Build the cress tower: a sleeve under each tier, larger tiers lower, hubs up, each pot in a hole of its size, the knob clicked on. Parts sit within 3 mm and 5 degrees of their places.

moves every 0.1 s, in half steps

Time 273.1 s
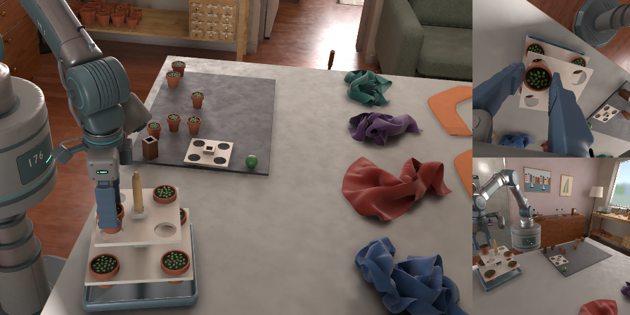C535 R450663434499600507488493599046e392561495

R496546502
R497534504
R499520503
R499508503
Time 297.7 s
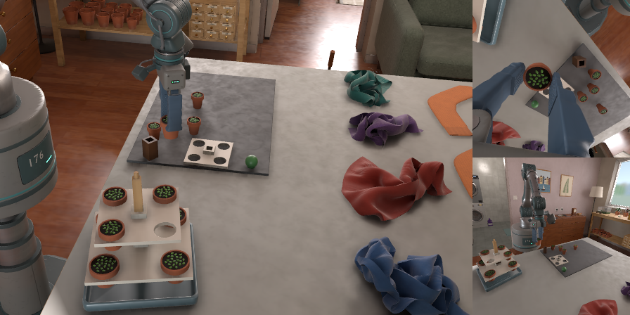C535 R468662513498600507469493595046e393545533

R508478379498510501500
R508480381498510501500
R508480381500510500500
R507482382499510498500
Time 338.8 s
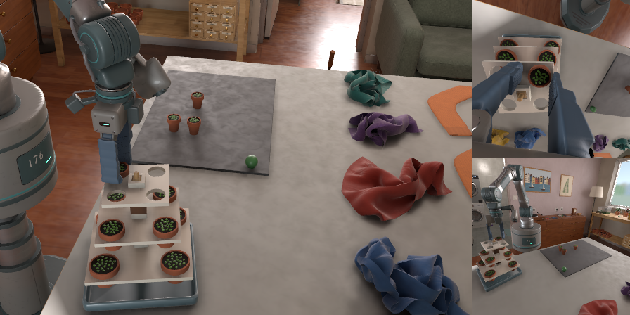C535 R452651455501600507515493599050e387549509

R505452529500498500500
R513456565500496500500
R519478597
R523502611498496501500
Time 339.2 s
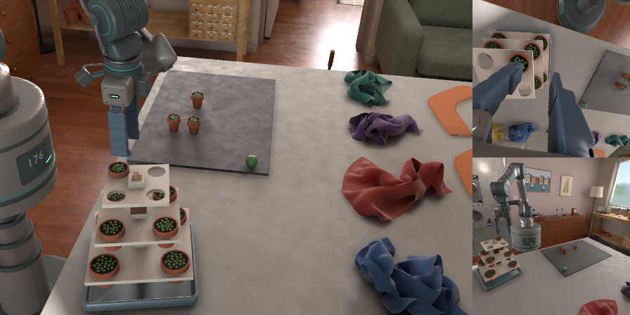C535 R455644468501600507513493599050e384545516

R524520612500496500500
R524530612500494500500
R521534611502494499500
R521536611502494499500
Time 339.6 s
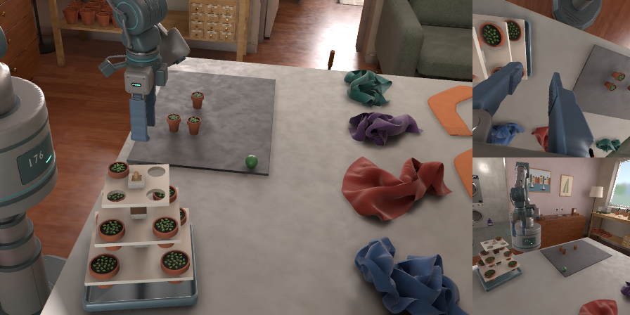C535 R459650488500600506510494599050e385543525

R522536609502496499500
R522540609502494499500
R522542609502494499500
R521542607502494499500
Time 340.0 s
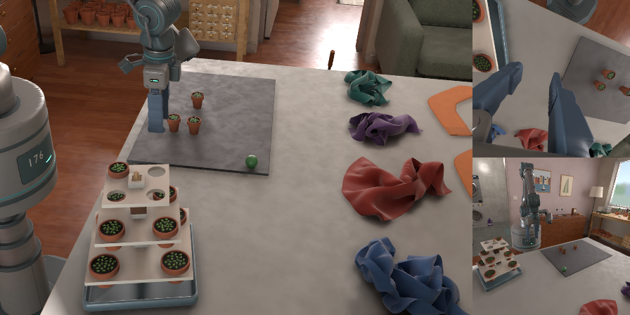C535 R464658509500600507506493600050e388543532

R521542607502494499500
R522542604
R523544606502494499500
R523544606501494497500
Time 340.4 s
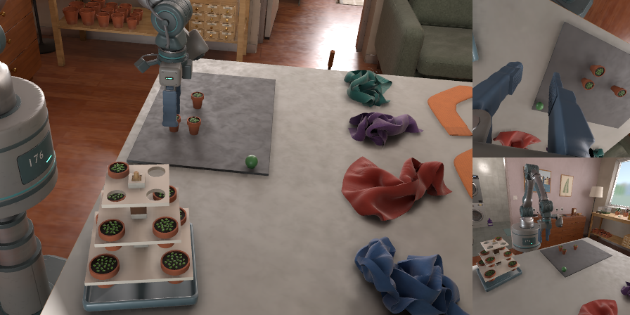C535 R469668533499600507501493600050e394545539

R521544607501494497500
R521544605502496499500
R522544604502496499500
R524544604502494499500
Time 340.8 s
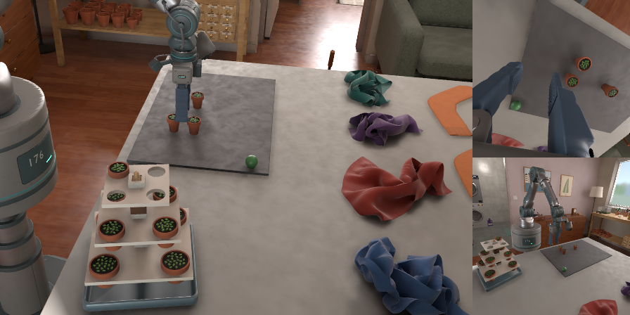C535 R473677552499600507499493600050e402550547

R522542604
R521542601502496499500
R520538590501496497500
R515530570
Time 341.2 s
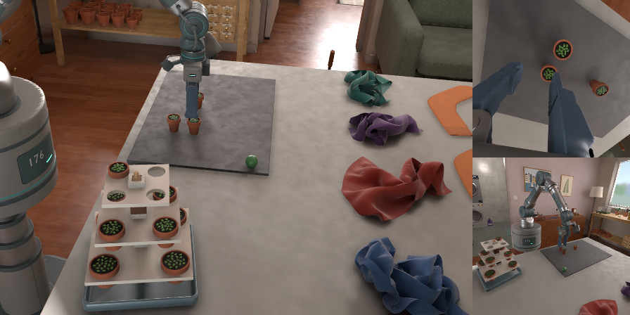C535 R478686574499600506495494600050e410556557

R510518544502498499500
R502506519
hold
R497498499
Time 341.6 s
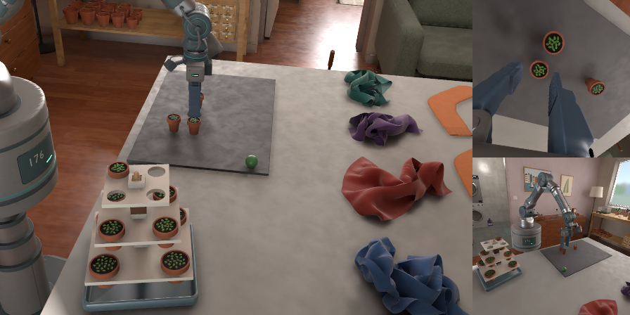C535 R479688578499600507495493600050e412558560

hold
hold
hold
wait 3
R497496495
